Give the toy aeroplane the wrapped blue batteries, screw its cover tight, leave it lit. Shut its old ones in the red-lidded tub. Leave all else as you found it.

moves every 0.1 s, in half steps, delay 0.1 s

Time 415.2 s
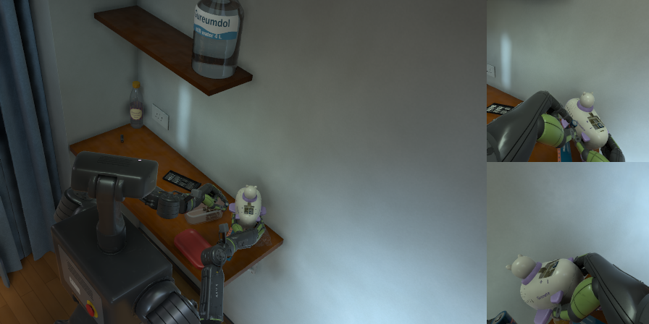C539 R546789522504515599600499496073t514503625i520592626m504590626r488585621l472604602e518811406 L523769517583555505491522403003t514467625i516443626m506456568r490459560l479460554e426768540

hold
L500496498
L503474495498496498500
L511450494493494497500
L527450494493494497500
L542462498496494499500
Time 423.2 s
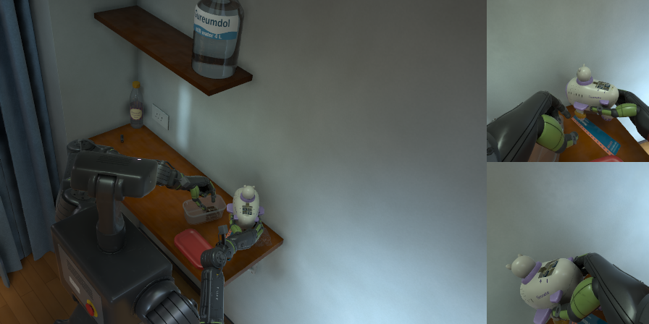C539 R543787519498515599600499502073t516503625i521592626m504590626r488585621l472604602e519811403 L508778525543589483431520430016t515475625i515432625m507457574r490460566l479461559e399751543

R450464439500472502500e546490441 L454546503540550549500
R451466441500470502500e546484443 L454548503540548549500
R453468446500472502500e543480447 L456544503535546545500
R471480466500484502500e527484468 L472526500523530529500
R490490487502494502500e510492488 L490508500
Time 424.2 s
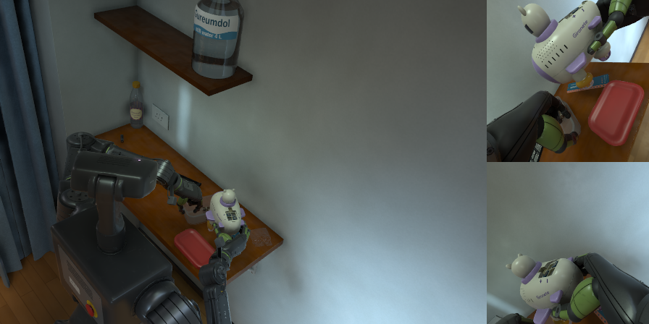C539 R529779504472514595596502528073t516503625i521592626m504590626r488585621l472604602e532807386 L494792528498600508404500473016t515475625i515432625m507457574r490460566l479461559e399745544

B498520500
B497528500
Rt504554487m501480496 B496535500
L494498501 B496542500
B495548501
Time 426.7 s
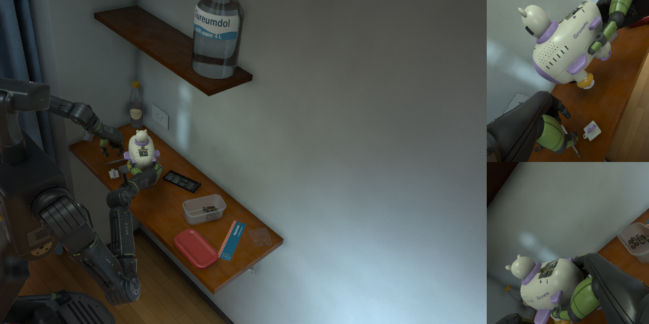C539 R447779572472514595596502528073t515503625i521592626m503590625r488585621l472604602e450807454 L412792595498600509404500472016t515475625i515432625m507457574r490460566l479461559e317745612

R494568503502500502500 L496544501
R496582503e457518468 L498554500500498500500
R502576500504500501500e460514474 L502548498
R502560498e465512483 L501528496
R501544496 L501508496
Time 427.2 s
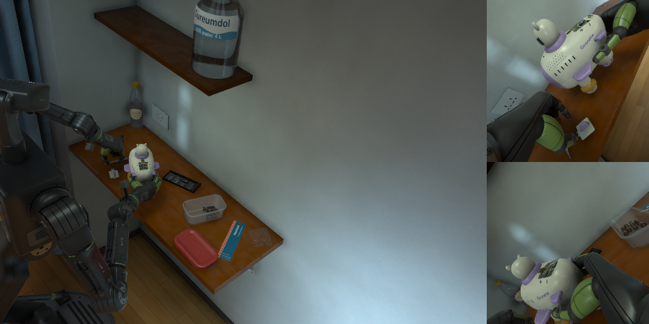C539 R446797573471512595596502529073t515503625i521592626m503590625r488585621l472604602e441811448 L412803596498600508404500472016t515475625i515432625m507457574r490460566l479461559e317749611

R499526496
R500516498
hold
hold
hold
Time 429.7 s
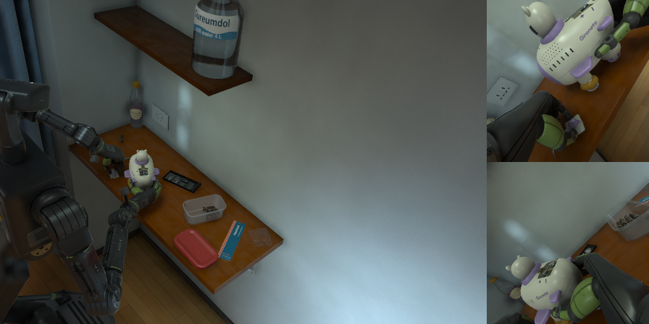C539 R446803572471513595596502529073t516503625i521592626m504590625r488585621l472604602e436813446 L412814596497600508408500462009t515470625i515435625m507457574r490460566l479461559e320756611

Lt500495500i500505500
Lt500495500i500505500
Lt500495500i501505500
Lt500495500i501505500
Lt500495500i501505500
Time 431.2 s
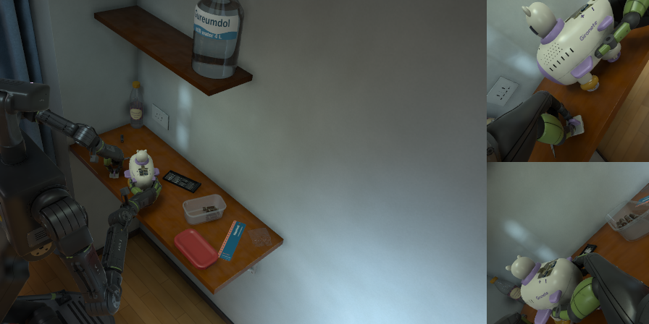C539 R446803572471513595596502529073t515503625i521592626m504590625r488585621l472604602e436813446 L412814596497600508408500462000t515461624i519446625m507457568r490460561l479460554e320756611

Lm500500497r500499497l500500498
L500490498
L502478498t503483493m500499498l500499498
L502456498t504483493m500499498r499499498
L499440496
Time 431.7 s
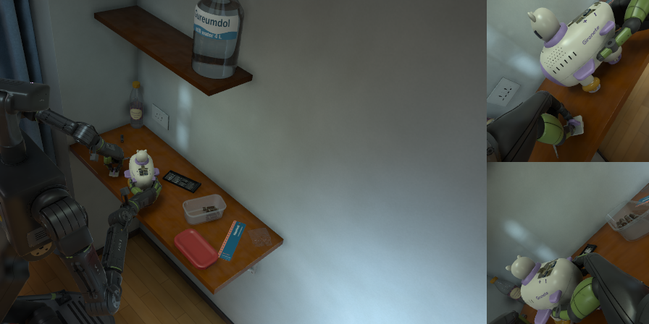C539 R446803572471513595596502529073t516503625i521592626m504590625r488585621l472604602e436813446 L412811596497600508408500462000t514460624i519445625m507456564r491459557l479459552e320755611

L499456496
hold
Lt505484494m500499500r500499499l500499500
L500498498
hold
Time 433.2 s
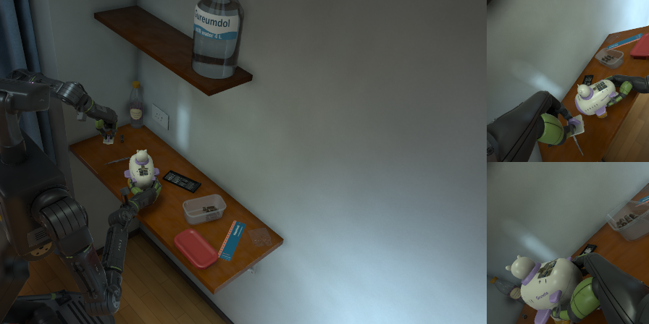C539 R446803572471512595596502529073t516503625i521592626m504590625r488585621l472604602e436813446 L412757582503600507407505463000t516461624i519445625m507455563r490457556l478458551e326733614

L521384450499502492500t506484494i500517493
L538396442496502488500
L556416439498502484500
L575472446498502484500i503515494
L585530457498500484500
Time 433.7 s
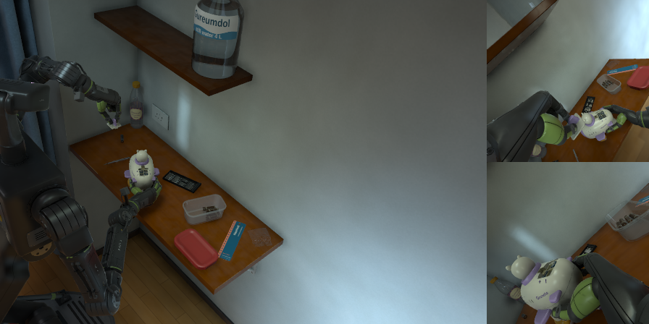C539 R446803572471512595596502529073t516503625i521592626m504590625r488585621l472604602e436813446 L422731568514599506408515464000t519461624i516445625m507455563r490457556l478458551e343716611

L577578476498500486500t501483494
L564602492498500488500
L553616502499500490500t500484494i502516493e521572507
L548620507501500492500e513570506
L544622508501500494500
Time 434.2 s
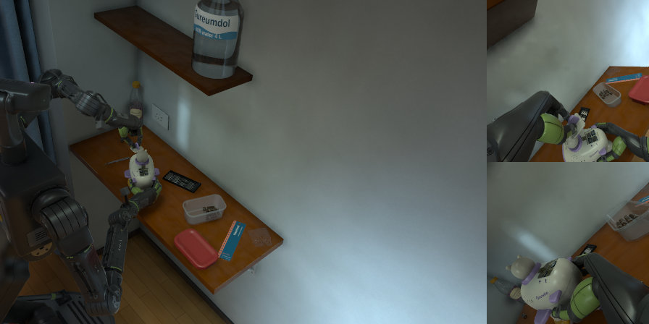C539 R446803572471512595596502529073t516503625i521592626m504590625r488585621l472604602e436812446 L441755564524597503410523464000t519461624i516445625m507455563r490457556l478458551e357727611

L538614508
L521572505501502496500
Rm502481497 L506526501
L498502498500500498500
hold
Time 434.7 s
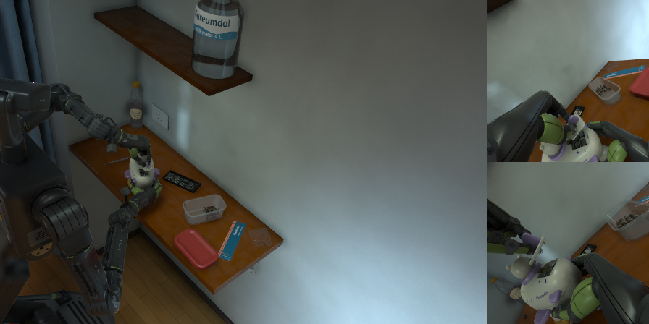C539 R446803572471513595596502529073t516503625i521592626m504590625r488585621l472604602e436812446 L448774565527596503410527465000t518461624i516445625m507455563r490457556l478458551e359741611

Lt500484494
hold
hold
R500498498500500500500 Le498470502
L500496498e498440500
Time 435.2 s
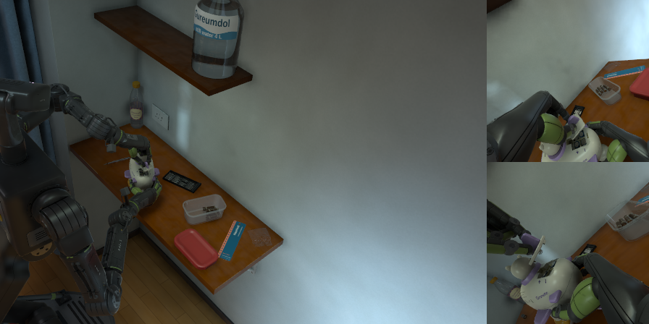C539 R446803572471513595596502529073t516503625i522592626m505590625r488585621l472604602e436812446 L448774565527596503410526465000t518461624i516445625m507455563r490457556l478458551e359742611

Le498432498
L500496498t499484494i503517493e499434494
L500496498e499434492
L500496498e500434488
L499496496500500498500e502434484
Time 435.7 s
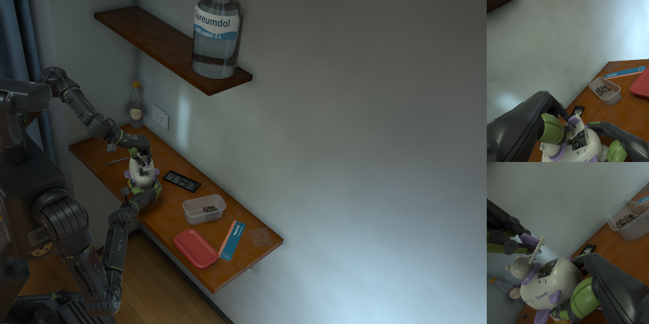C539 R447803572471513595596502529073t516503625i522592626m505590625r488585621l472604602e436812446 L448774565527596503410526465000t516461624i516445625m507455563r490457556l478458551e358725610

L499498496e502450486
hold
hold
L498498500502502500500
L496502503506514501500
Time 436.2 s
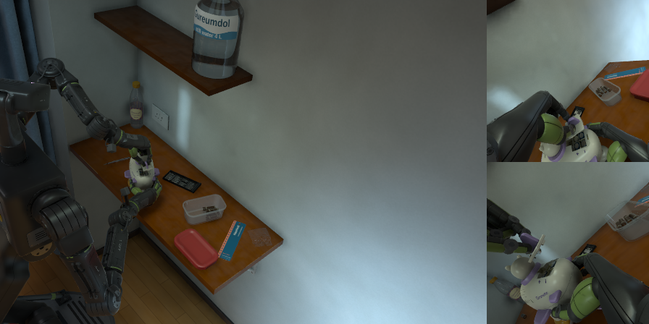C539 R447803572471513595596502529073t516503625i522592626m505590625r488585621l472604602e436812446 L448774565527596503410526465000t515461624i516445625m507455563r490457556l478458551e359715607

L496508503509528503500
L494508503510536500500
L494510503510536500500e471500508
L494516503510530500500e481500505
L496518503508522501500e488504504
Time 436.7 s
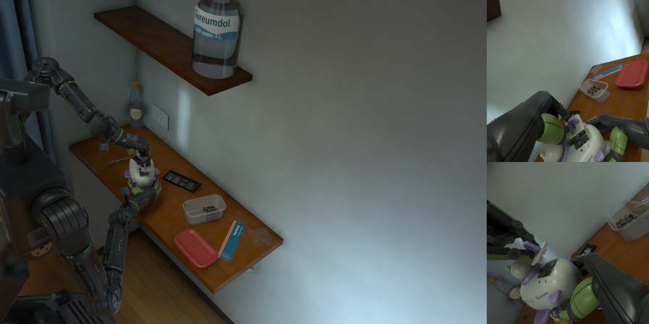C539 R446803572471513595596502529073t516503625i522592626m505590625r488585621l472604602e436812446 L447776566527596504404527492000t515461624i516445625m507455563r490457556l478458551e353715609

L498512500e494506503
Le500500500
hold
hold
hold
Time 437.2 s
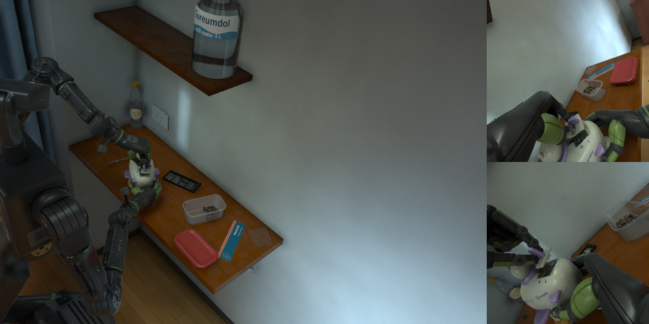C539 R447803572471513595596502529073t516503625i522592626m505590625r488585621l472604602e436812446 L447779567527596504404527499000t515461624i516445625m507455563r490457556l478458551e352716610

Rt505554487i498463495 L500498498500502500500
L499498496498494498500
L498498498496482499500
L495498497494476499500
L497496496491472497500
L497500494491474497500
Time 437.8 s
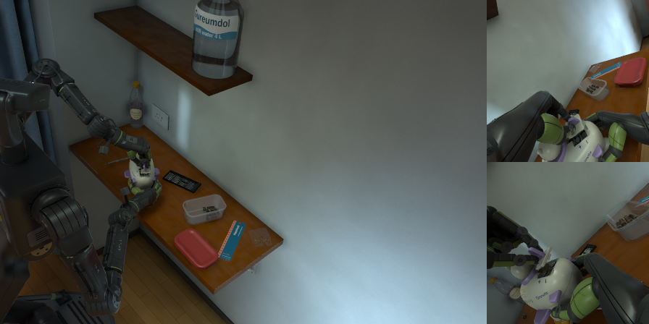C539 R447803572471513595596502529073t516503625i522592626m505590625r488585621l472604602e436812446 L446779567527596504405527489000t515461624i516445625m507455563r490457556l478458551e353718610

L495504497494478499500
L495504497496486501500
L498502498500494500500
hold
L500498498500500500500
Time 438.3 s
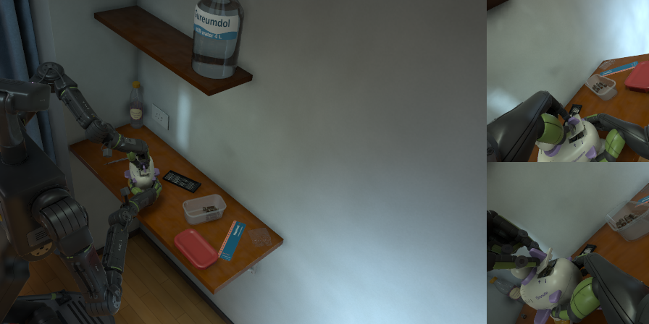C539 R447803572471513595596502529073t516503625i522592626m505590625r488585621l472604602e436812446 L446780566528596504408528471000t515461624i516445625m507455563r490457556l478458551e356720610

hold
hold
L496496499
L496496499500502498500
L496502501
L498508500
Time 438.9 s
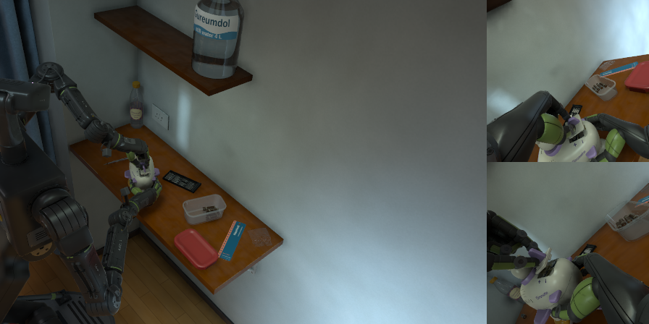C539 R447803572471513595596502529073t516503625i522592626m505590625r488585621l472604602e436812446 L446779566528596504408528472000t515461624i516445625m507455563r490457556l478458551e356720610

L496506501500496500500
L494502501500492500500
L494498499500490500500
L496498499500492502500
L498502500499496506500
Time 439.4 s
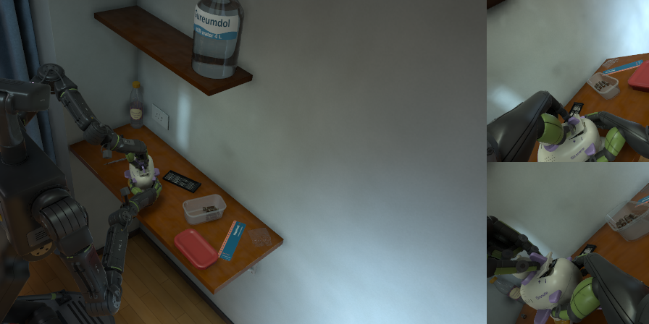C539 R447803572471513595596502529073t516503625i522592626m505590625r488585621l472604602e436812446 L445781567528596505410528467000t515461624i516445625m507455563r490457556l478458551e356722610

L502502500498500510500e507484495
L504502497498504514500
L505502495502510516500
L505504495506512515500
L503504495507512517500
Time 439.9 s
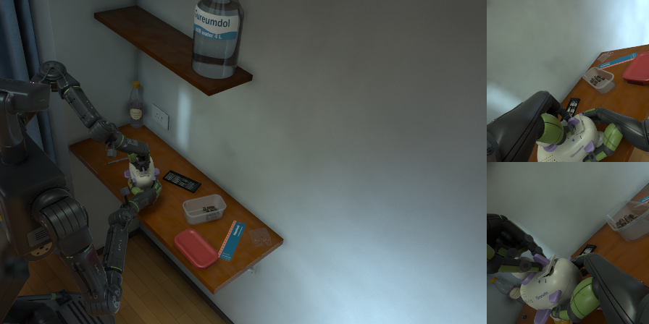C539 R447803572471513595596502529073t516503625i522592626m505590625r488585621l472604602e436812446 L445782567517598505406517471000t515461624i516445625m507455563r490457556l478458551e359718608

L503504495507508517500
L505504495506502515500e528478482
L503502495503498510500
hold
hold
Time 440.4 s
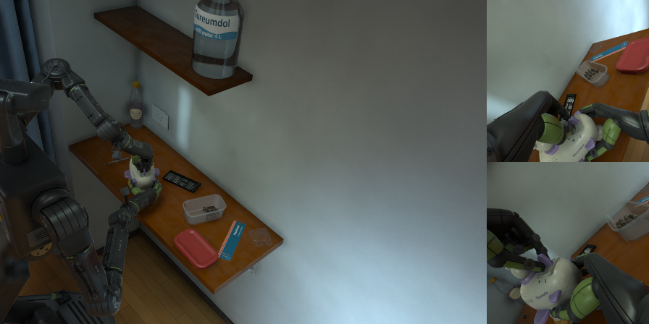C539 R447803572471513595596502529073t516503625i522592626m505590625r488585621l472604602e436812446 L446783566505599509404507474000t515460624i516445625m507455563r490457556l478458551e364713605

hold
L498504498
L498508498498500502500
L497514496
L497520496498500502500
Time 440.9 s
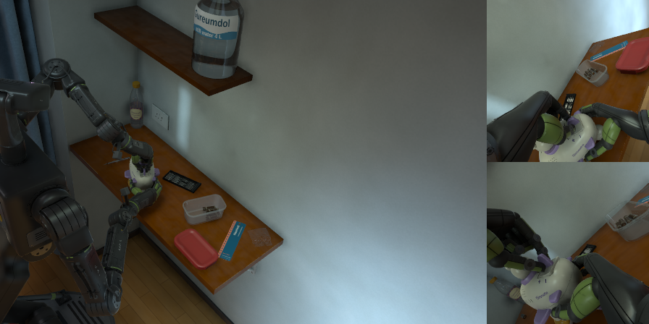C539 R447803572471513595596502528073t516503625i522592626m505590625r488585621l472604602e436812446 L446783566504600509404506474000t515460624i516445625m507455563r490457556l478458551e364713605

R498498500 L496526499499500504500
L496532501
L496538499497500507500
L496544501
L496544501
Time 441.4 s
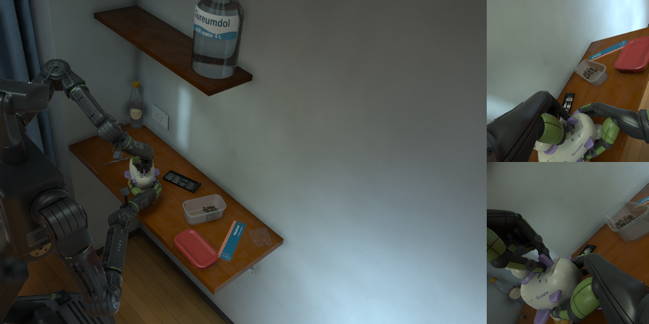C539 R447803572472513595596502528073t516503625i521592626m505590625r488585621l472604602e436812446 L446784566503600508403505474000t514460624i516444625m507455563r490457556l478458551e365714604

hold
hold
L494532503500500502500
L496518503500500500500
L498506502500500498500
L498498500t502488496i502513495
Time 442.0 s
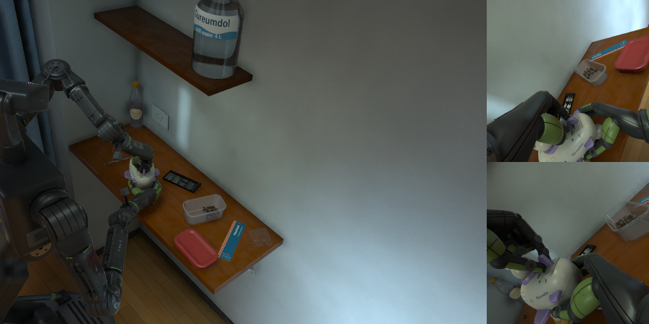C539 R447803572471513595596502528073t516503625i521592626m505590625r488585621l472604602e436812446 L446784566503600509404505474000t514460624i516444625m507455563r490457556l478458551e365714605

L498496498502500498500t501496499i501504499
Lt500501500i500499500
Lt500503500i500497500
Lt500504500i499495500
Lt501512499i499488499m500502503r500500503l501502503
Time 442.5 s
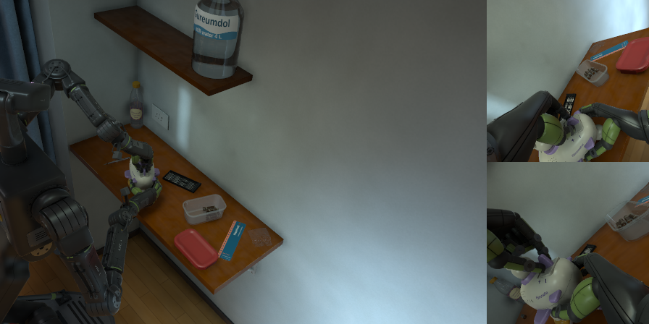C539 R447803572471513595596502529073t516503625i521592626m505590625r488585621l472604602e436812446 L446783566505599509404507474000t514462624i516442626m507455563r490457556l478458551e364714605

Lt501511500i499490500m500501504r500501503l500501503
Rm500480498 Li500494500m500500506r500502507l500501504
Li500499500m500500504r500501503l500501502
Lm500502505l501503504
Lm500502504r500500502l501502503
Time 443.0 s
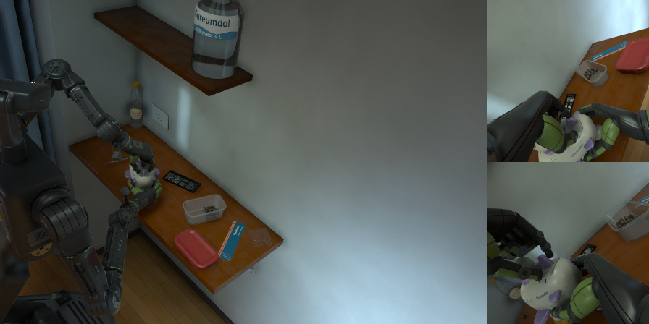C539 R447803572471513595596502528073t516503625i521592626m504590625r488585621l472604602e436812446 L446783566505599509404507474015t515474624i515432626m507456569r490459561l478459555e364714605

Lm500501504l501501503
hold
Lr500500502l500500501
Lm499499501r500500502l500499501
Lr500500502
hold
Lr500501501
hold
L498500498
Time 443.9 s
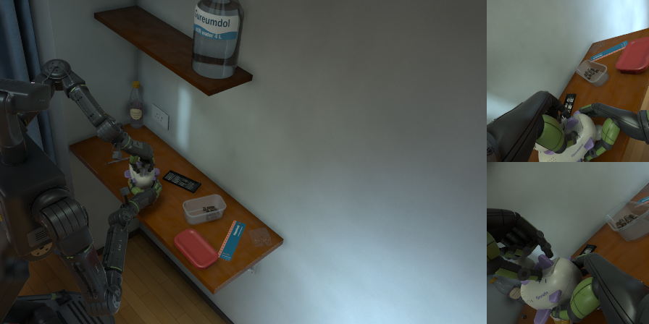C539 R447803572472513595596502528073t516503625i521592626m504590625r488585621l472604602e436812446 L446783566505599509404507474015t515474624i515432625m506457574r490460566l479461559e364714605

L496500501
hold
L498498498
Le502494498
hold
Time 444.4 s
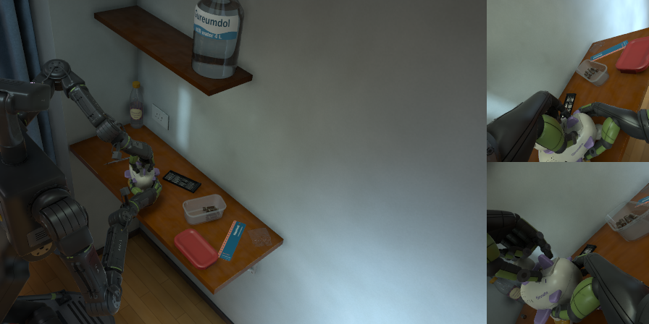C539 R447803572472513595596502528073t516503625i521592626m504590625r488585621l472604602e436812446 L446784566505599509404507474015t515474624i515432625m506457574r490460566l479461559e364714605

L500488498
L498472498
L498452498
L498438498
L500446498498500500500e485468492
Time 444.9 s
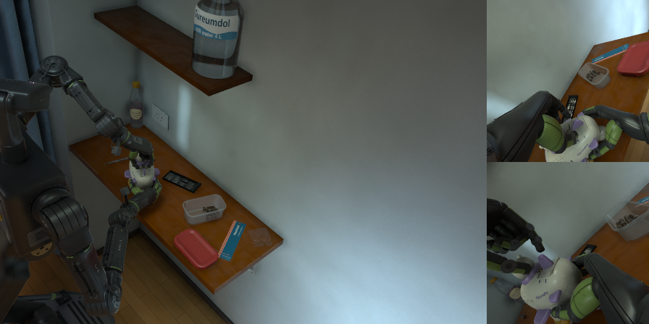C539 R447803572472513595596502528073t516503625i521592626m504590625r488585621l472604602e436812446 L446777566505599509404507474015t515474624i515432625m506457574r490460566l479461559e363710604

L498472498
hold
hold
hold
L500498498
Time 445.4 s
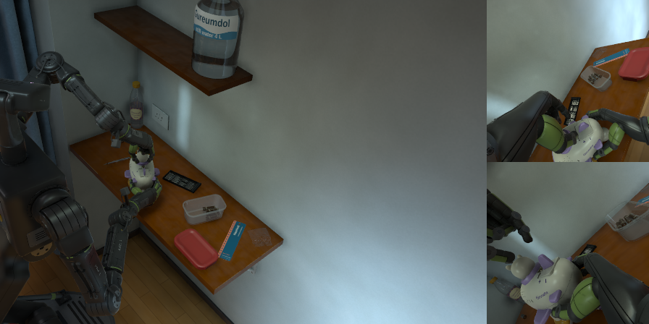C539 R447803572471513595596502529073t516503625i521592626m504590625r488585621l472604602e436813446 L446772566504600508404506474015t515474624i515432625m506457574r490460566l479461559e361706603

hold
Lt500501501i499498501
Lt500509502i499489502
Lt500522502i499476501
Lt500532499i500468498
Lt501529497i501473496
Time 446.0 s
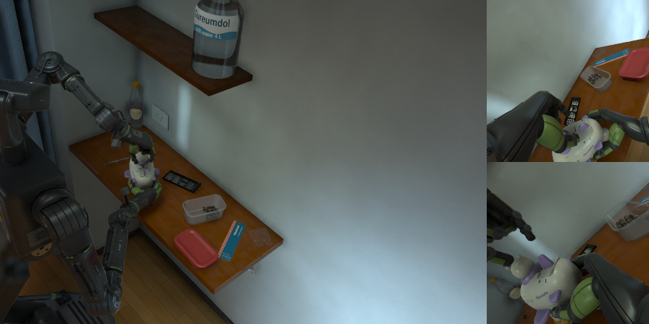C539 R447803572472513595596502528073t516503625i521592626m504590625r488585621l472604602e436813446 L446772566504600508404506474029t515483626i514421627m506457574r490460566l479461559e361706603

Lt500519497i501485497
hold
Rt503554487
hold
Le501518508
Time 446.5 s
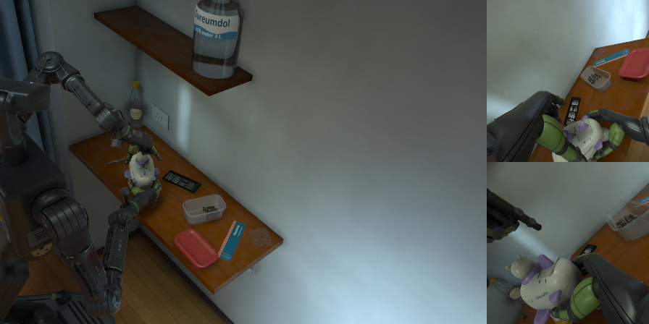C539 R447803572471513595596502528073t516503625i521592626m504590625r488585621l472604602e436813446 L446772566504600508404506474072t515512623i515394624m506457574r490460566l479461559e361706603

Le503548520
L498500500e504568524
L496502503e503576522
Le505578518
Le510578511
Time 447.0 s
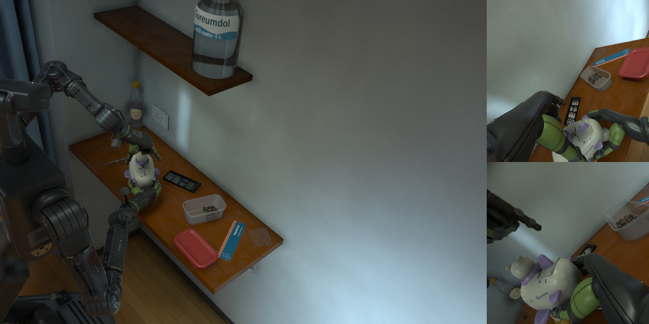C539 R446803572472513595596502528073t516503625i521592626m504590625r488585621l472604602e436812446 L446772566505600508404507474072t515512623i515394624m506457574r490460566l479461559e362719607

L498500498502500502500e515576504
Le512576502
L498500498e514580496
L498500498500500500500e515588492
Le516582485
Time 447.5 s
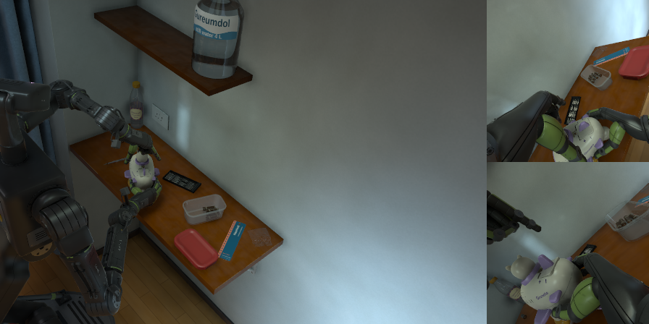C539 R446803572472513595596502528073t516503625i521592626m504590625r488585621l472604602e436813446 L446771566505599509404507474072t515512623i515394624m506457574r490460566l479461559e365739609

Le519574479
L498502498e513558482
Le507526491
hold
hold
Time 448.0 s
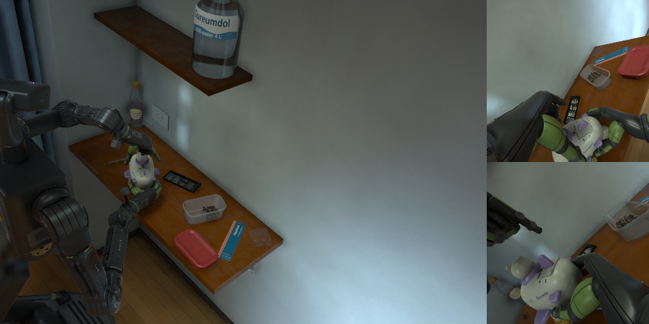C539 R446803572472513595596502528073t516503625i521592626m504590625r488585621l472604602e436812446 L446772566505599509404507474072t515512623i515394624m506457574r490460566l479461559e368756605

hold
L493464535503516518500t500493502i500503501
L483432575505532536500t500485502i500511502
L472438599502546540500t500485501i500511501
L463470605496556539500i500513497
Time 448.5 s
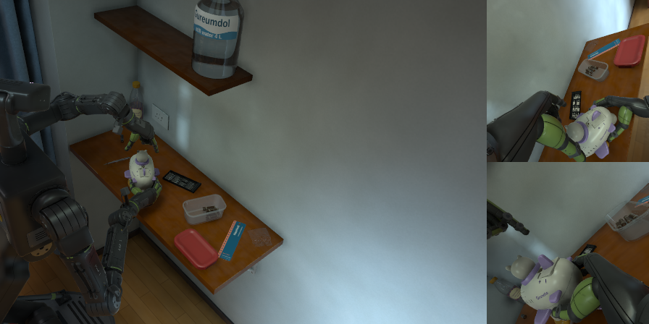C539 R447803572471513595596502528073t516503625i521592626m504590625r488585621l472604602e436812446 L443763577490599513401491489060t514504624i515402626m506457574r490460566l479461559e367749607

L455506606491562532500i500511492
L452536600485564520500i500514483
L449562593481560509500i501512485
L448576583480556501500t500496494i501510490
L450588570481552493500t501490486i501510497
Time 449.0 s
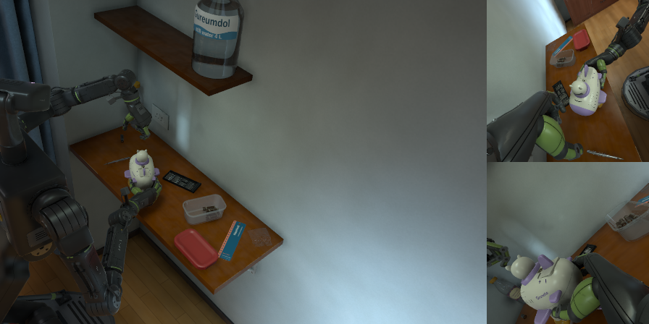C539 R446803572471513595596502528073t516503625i521592626m504590625r488585621l472604602e436813446 L431771605475596512414473544041t515496624i516423609m506457574r490460566l479461559e357748611

L454598559482544487500t501489483i501511500
L459606551485536482500t501490487i501505500
L462610542489532479500t501491493i501504500
L465612536490528477500t501490498i500502500
L468606531491522479500t500497500
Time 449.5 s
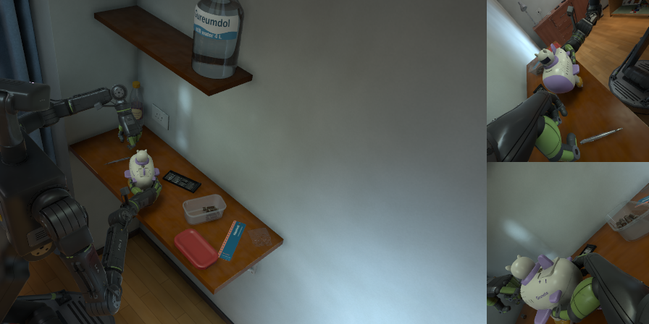C539 R446803572472513595596502528073t516503625i521592626m504590625r488585621l472604602e436812446 L420800620492600503434492575020t517480607i518433608m506457574r490460566l479461559e344763610

L480566517496512486500t500499499i501505498m500500499r500499498l500500499e485520494
L494520503t500498500i500501500m501500500r500499500l500501500e494502499
Lt501496500m500500501
Lr500500501l500500501
Lt500499500i500501500
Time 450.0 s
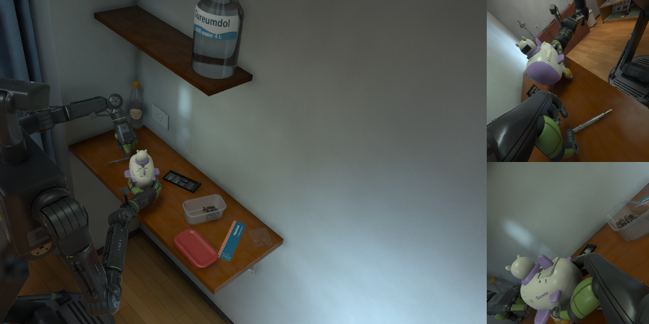C539 R446803572471513595596502528073t516503625i521592626m504590625r488585621l472604602e436812446 L417812623500600500440500580013t517474607i518435608m506457574r490459566l478461559e340768608

Lt500496498i501505498m500500498r500500498l501499499
Lt500498500i500499500m500499500r500501500l501500500
L502496498i500498500
Lm500500501r500500501
hold
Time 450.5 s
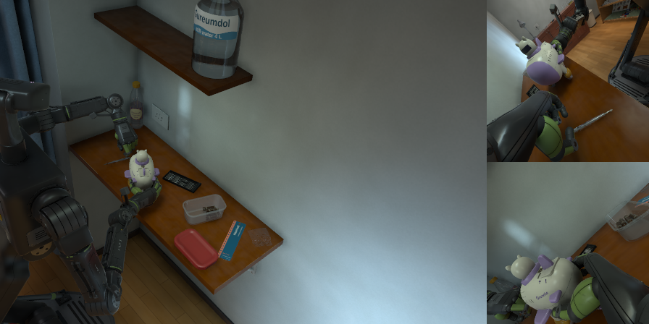C539 R446803572472513595596502528073t516503625i521592626m504590625r488585621l472604602e436812446 L417812623500600500440500580010t517471606i518435607m506456574r490460566l479461559e341768608

hold
L505518503508506489500
L508538511515510480500
L505540509512508484500
L503532504507504491500
L502526500
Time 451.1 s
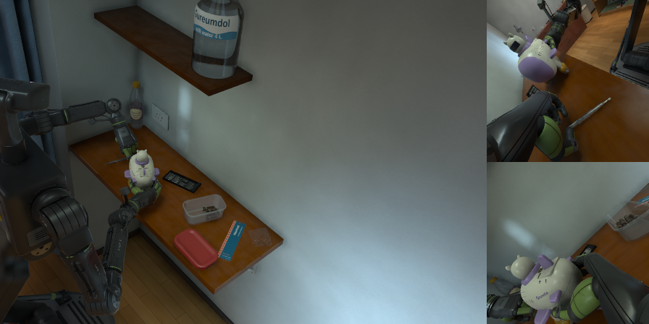C539 R446803572472513595596502528073t516503625i521592626m504590625r488585621l472604602e436812446 L418818625510599507444500583010t517471607i518434608m506457574r490460566l479461560e339771607

L500522498
L500512498
hold
hold
hold
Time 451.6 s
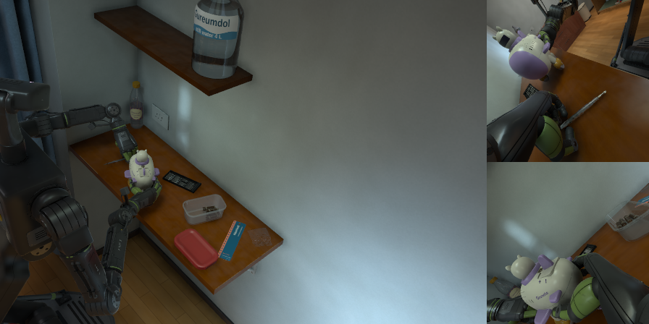C539 R446803572472513595596502528073t516503625i521592626m504590625r488585621l472604602e436812446 L419823625512599508445500583010t517471606i518435607m506457574r490460566l479461560e339773606

Li499500501
hold
L500498498
Lt500495500i500504501
hold
Li501505500
Lt500498500i501505500
Li501505500
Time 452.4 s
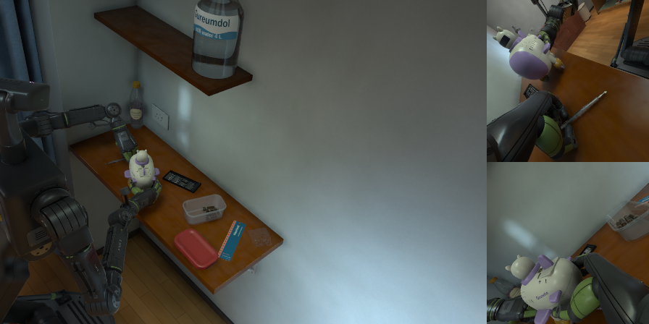C539 R446803572472513595596502528073t516503625i521592626m504590625r488585621l472604602e436812446 L419823625512599508445500583004t518467606i518438608m506457574r490460566l479461560e339773606

Lt500503500i500505500
Lt500504500i500505501
Li500504501
Li501505500
Lt501494498i501505497
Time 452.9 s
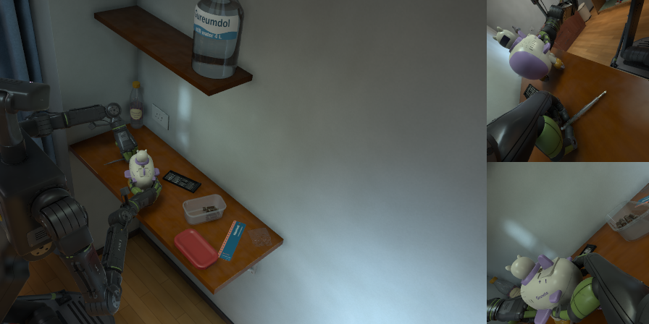C539 R446803572472513595596502528073t516503625i521592626m504590625r488585621l472604602e436812446 L419823625512599508445500583003t517469606i519445608m506457574r490460566l479461560e339773606

Lt502480490i503516489m500500498r500500498l500500498
Lt504470480i506523479m500500497r500500497l500500497
Lt505469477i507525476m500500497
Lt505470477i507527474m500500497r500500497l501500497
Lt504471479m500500497r500500497
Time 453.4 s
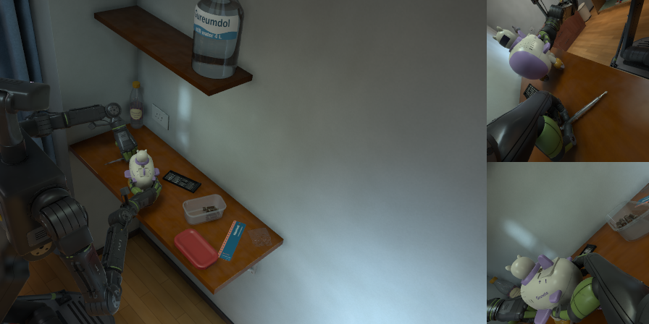C539 R446803572472513595596502528073t516503625i521592626m504590625r488585621l472604602e436812446 L419823625512599508445500583000t518464605i519447607m506457571r490460563l479461557e339773606

Lm500500497l501499498
Lm500500497r500500497l500500498
hold
Lt505473479m500500497r500499497l500500498
hold
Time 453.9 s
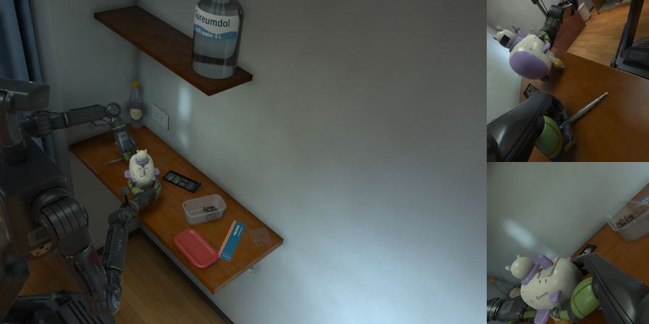C539 R446803572472513595596502528073t516503625i521592626m504590625r488585621l472604602e436812446 L419823625511599508445500583000t517463605i519446607m506457567r491460559l479461554e339773606

hold
L502494498i507529473m500499498r499499498l500499499
L502490498
L502486498t505474481i507528474m500499498l500499499
L500482498t504478485i506526478m500499498r500499498l500499498
